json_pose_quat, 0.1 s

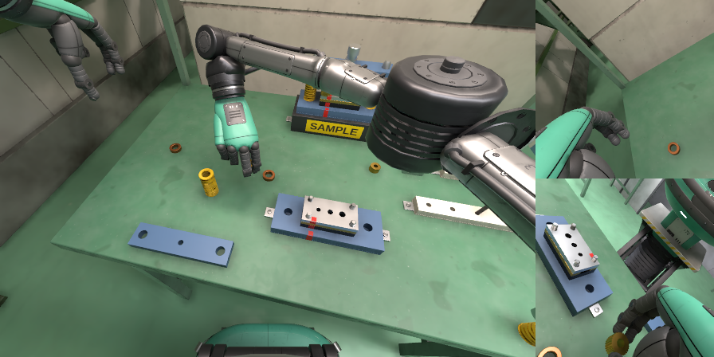R 462 44 101, -1 -1 -100, -97 -25 1, 17, tips 16 29 124, 24 62 125, 6 60 125, -10 43 56, -22 42 51. L 523 291 255, -2 0 -100, -100 0 2, 71, tips 15 -4 124, 24 -89 125, 6 -89 125, -10 -40 66, -21 -39 59. Base. Head 0 44. Camera 146 4 459, 61 0 -79, 0 -100 0
{"right": {"position": [0.462, 0.044, 0.101], "rotation": [0.004, 0.791, -0.612, 0.000], "gripper": 0.017, "thumb": [0.016, 0.029, 0.124], "index": [0.024, 0.062, 0.125], "middle": [0.006, 0.060, 0.125], "ring": [-0.010, 0.043, 0.056], "little": [-0.022, 0.042, 0.051]}, "left": {"position": [0.523, 0.291, 0.255], "rotation": [0.006, 0.708, -0.706, -0.007], "gripper": 0.071, "thumb": [0.015, -0.004, 0.124], "index": [0.024, -0.089, 0.125], "middle": [0.006, -0.089, 0.125], "ring": [-0.010, -0.040, 0.066], "little": [-0.021, -0.039, 0.059]}, "base": [0.000, 0.000, 0.000], "head": [0.001, 0.772]}

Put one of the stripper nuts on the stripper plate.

{"right": {"position": [0.458, 0.042, 0.104], "rotation": [0.000, 0.790, -0.613, 0.001], "gripper": 0.003, "thumb": [0.017, 0.045, 0.119], "index": [0.023, 0.053, 0.123], "middle": [0.006, 0.054, 0.122], "ring": [-0.010, 0.044, 0.055], "little": [-0.021, 0.042, 0.051]}, "left": {"position": [0.518, 0.287, 0.259], "rotation": [0.003, 0.708, -0.707, -0.006], "gripper": 0.070, "ring": [-0.010, -0.041, 0.066], "little": [-0.022, -0.039, 0.059]}, "base": [-0.035, -0.009, -0.083]}
